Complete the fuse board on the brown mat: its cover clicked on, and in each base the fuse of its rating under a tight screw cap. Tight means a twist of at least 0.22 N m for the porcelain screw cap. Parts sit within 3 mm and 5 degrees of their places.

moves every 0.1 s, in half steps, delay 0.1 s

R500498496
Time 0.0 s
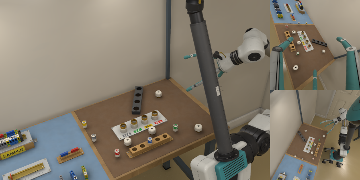C536 R561697541428562532538496592175t500404700i583548700m417548700e684703533

R500494496
R501484494e510496489
R503472493503500501500e516480480
R504458491e521464473
R503448489e521450470
R500442493e519440467
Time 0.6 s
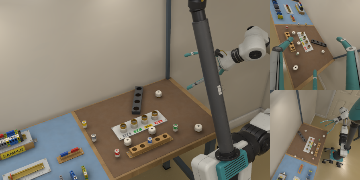C536 R562693541428561533538495592175t500404700i583548700m417548700e685699530

R500438496e518438468
R500440496e517442471
R500446496501500502500e517450475
R500450496e517450475
R501450497e517448475
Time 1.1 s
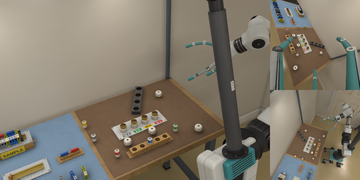C536 R562681540428561533538495592175t500404700i583548700m417548700e688684523

R501448497e516444476
R499444498e515438474
R498444497e513438475
R498448497e514440477
R498444497e512438478
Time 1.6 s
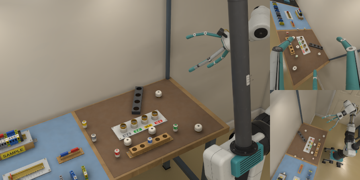C536 R562670540428561533538495593175t500404700i583548700m417548700e691669517

R499442498e511436476
R499444498e512438478
R497446499e511438479
R497444499500500500500e511438479
R497446499e509438480
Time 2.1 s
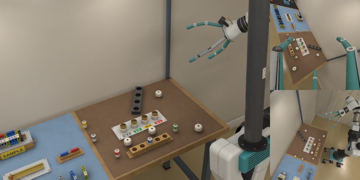C536 R562658540427561533538495593175t500404700i583548700m417548700e693654511

R497448499e510440482
R497446499e508438483
R497444499e508436483
R497442499e508436483
R497446499499500498500e507436484
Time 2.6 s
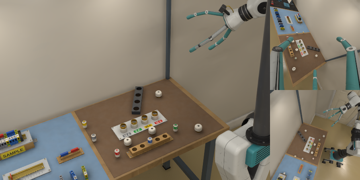C536 R562647540428561533537495593175t500404700i583548700m417548700e694638507

R497450499e508442486
R497460499e509448487
R497472499e509464492
Re508482495
hold
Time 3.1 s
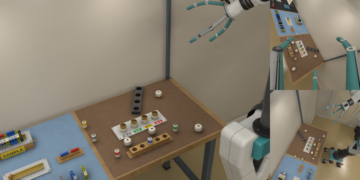C536 R561637541428562532537495593175t500404700i583548700m417548700e695624503

hold
hold
hold
B502500500
B512500500
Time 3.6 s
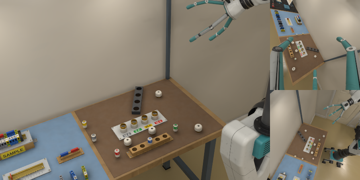C536 R561637541428562532537495593175t500404700i583548700m417548700e695623503

B527500500
B537500499
B535500499
B523500500
R504492488
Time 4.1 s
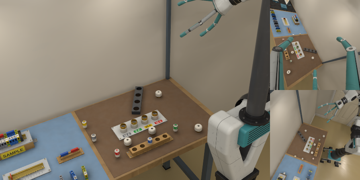C536 R553638554428562532538496593175t500404700i583548700m417548700e688623513

hold
hold
hold
hold
hold
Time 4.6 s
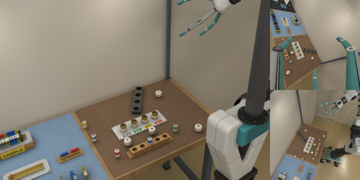C536 R553637554428562532537495593175t500404700i583548700m417548700e687623515

hold
Rt500505500i495497500m505497500
Rt500511500i491495500m509495500
Rt500512500i490494500m510494500
Rt500511500i491495500m509495500
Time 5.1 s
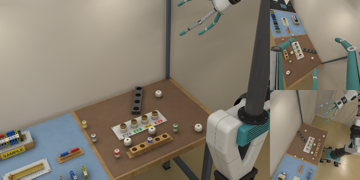C536 R553637554428562532537495593162t500412700i576544700m424544700e687623515

Rt500511500i490495500m510495500
Rt500511500i491495500m509495500
Rt500511500i491494500m509494500
Rt500511500i491494500m509494500
Rt500511500i490494500m510494500
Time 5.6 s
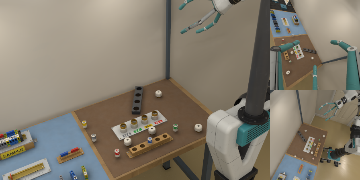C536 R553637554428561532537495593128t500430700i561535700m439535700e687623515

Rt500511500i490495500m510495500
R499496494t500511500i490495500m510495500
R497496492t500511500i490494500m510494500
Rt500511500i490494500m510494500
Rt500512500i490494500m510494500
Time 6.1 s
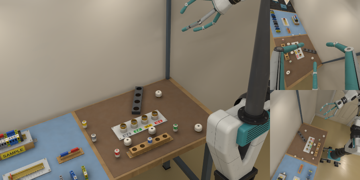C536 R553637554428561532538495593091t500449700i545526700m455526700e687622515

Rt500506499i493496499m507496499
Rt500501500i499500500m501500500
Rt500501500i498499500m502499500
Rt500514498i483490497m517490497
R502498499498500501500t500502500i498498500m502498500
R506498506495504503500t500499500i501501500m499501500
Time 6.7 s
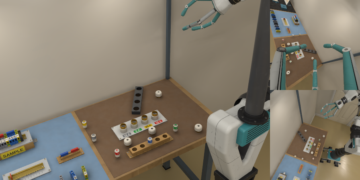C536 R553637553428561532537495593065t500461699i534520699m466520699e687622515

R515502517492510505500t500493501i508505501m492505501
R524504527486516508500
R532508536481520512500
R539514544475524516500
R546520551469528519500
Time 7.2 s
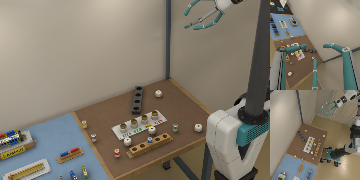C536 R557638559427560533546506589070t500459699i535521699m465521699e690629516

R551528558464532522500
R552536564459536525500
R551550567453538527500
R548562569449540527500
R541576566443540529500
